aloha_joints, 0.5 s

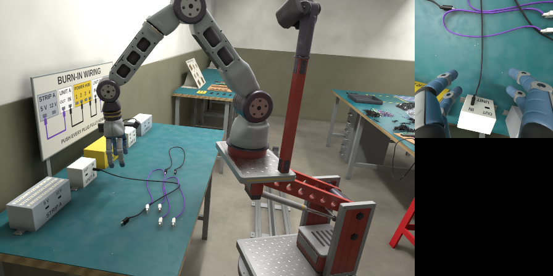R joints -3 34 109 0 43 -83, 788 25 111, -10 0 -100, 8 100 -1, 90, tips 18 -55 147, 18 52 147, -18 52 147, -18 -51 147. Torso joints 409. Base. Camera 729 1077 570, -23 -91 -34, -97 23 6
[-0.047, 0.599, 1.896, 0.005, 0.743, -1.445, 0.72, 0.018, -0.055, 0.147, 0.018, 0.052, 0.147, -0.018, 0.052, 0.147, -0.018, -0.051, 0.147, 0.409, 0.000, 0.000, 0.000]

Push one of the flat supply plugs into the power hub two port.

[-0.114, 0.556, 1.988, -0.053, 0.694, -1.786, 0.45, 0.018, -0.040, 0.147, 0.018, 0.030, 0.147, -0.018, 0.030, 0.147, -0.018, -0.029, 0.147, 0.409, 0.000, 0.000, 0.000]
